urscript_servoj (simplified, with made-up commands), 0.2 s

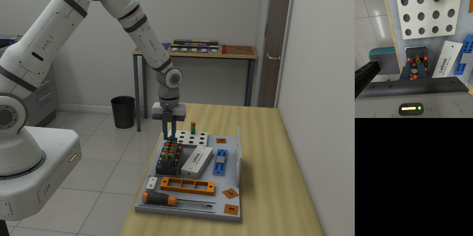R joints -40 36 112 0 32 130, 438 319 901, 0 0 -100, 100 0 0, 17. Torso joints 548. Base. Camera 613 -664 1440, -13 90 -42, 99 15 0
servoj([-0.7011, 0.6334, 1.9506, -0.0043, 0.5611, 2.2726])
rq_move(216)
set_torso([0.548])
set_base([0.000, 0.000, 0.0000])

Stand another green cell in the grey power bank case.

servoj([-0.7013, 0.6343, 1.9522, -0.0043, 0.5589, 2.2727])
rq_move(181)
